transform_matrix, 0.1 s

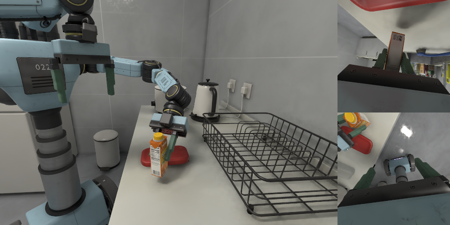R 476 1 258, 0 0 -100, 0 -100 0, 110. L 620 112 88, 26 -72 -65, 95 32 2, 36. Camera 887 -176 345, -60 73 -31, 77 64 2
right matrix: 1.000 0.000 -0.001 0.476 0.000 -1.000 0.000 0.001 -0.001 0.000 -1.000 0.258; gripper: 0.110
left matrix: -0.188 0.948 0.255 0.620 0.620 0.316 -0.718 0.112 -0.761 0.023 -0.648 0.088; gripper: 0.036

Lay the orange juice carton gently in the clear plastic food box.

right matrix: 1.000 0.000 0.000 0.476 0.000 -1.000 0.000 0.001 0.000 0.000 -1.000 0.258
left matrix: -0.129 0.964 0.231 0.610 0.711 0.252 -0.657 0.140 -0.691 0.079 -0.718 0.112; gripper: 0.032
